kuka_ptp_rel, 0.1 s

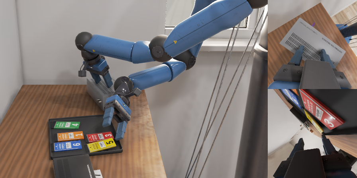R joints -33 17 69 66 -47 47, 502 240 64, 19 92 -34, -58 -17 -80, 64. L joints -28 46 48 27 -100 -102, 537 -142 87, -32 -33 -89, -72 69 0, 60. Torso joints 665. Camera 525 1318 660, -7 -92 -38, -100 7 3

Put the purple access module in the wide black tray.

R: PTP_REL {A1 0.60, A2 -2.40, A3 4.87, A4 -2.49, A5 -2.10, A6 0.36}
R: GRIP(23.6)
L: PTP_REL {A1 0.00, A2 0.02, A3 -0.06, A4 0.00, A5 0.02, A6 -0.01}
L: GRIP(60.0)
